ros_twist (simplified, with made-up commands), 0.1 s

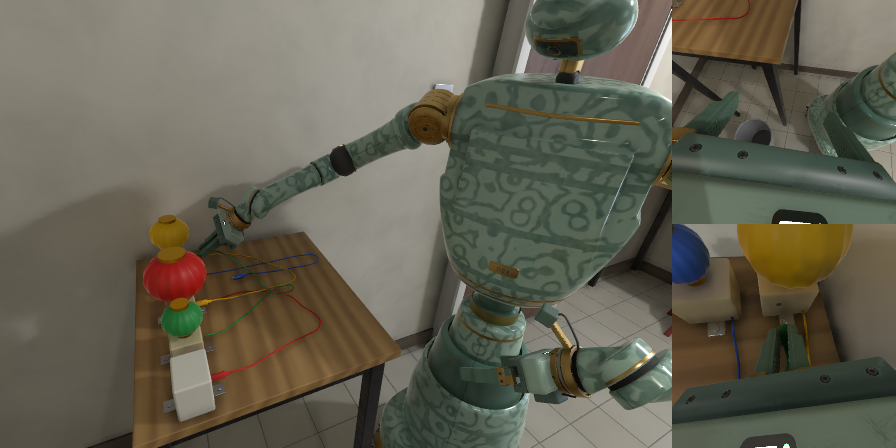R 371 -736 45, 52 -52 -68, -49 -83 27, 11. L 369 36 95, -19 -74 -64, -86 44 -25, 110. Base. Camera 901 33 584, -76 -47 -45, -55 83 6

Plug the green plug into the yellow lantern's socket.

right_twist: {linear: {x: 0.047, y: -0.030, z: 0.002}, angular: {x: 0.00, y: 0.00, z: 0.00}}
right_gripper: {position: 0.000}
left_twist: {linear: {x: 0.000, y: 0.000, z: 0.000}, angular: {x: 0.00, y: 0.00, z: 0.00}}
left_gripper: {position: 0.110}
cmd_vel: {linear: {x: 0.000, y: 0.000}, angular: {z: 0.00}}
